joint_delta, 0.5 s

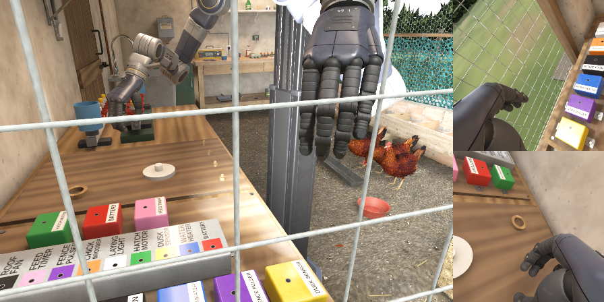R joints 45 38 -88 108 22 -73 28, 447 -49 977, 0 0 -100, 90 45 0, 30, tips 15 25 124, 23 69 125, 6 69 125, -10 40 66, -22 39 59. L joints 100 45 -48 109 38 -96 10, 322 552 1109, 0 0 -100, -77 -64 0, 96, tips 15 12 123, 21 -106 124, 4 -106 125, -13 -107 122, -28 -104 102. Torso joints 705. Base. Camera 578 801 1221, -43 -82 -38, -88 47 -2

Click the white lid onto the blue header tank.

R300446504420371516625501t500499500i500500500m500500500r500500500l501500500 L500500500501500500500500 B500500500
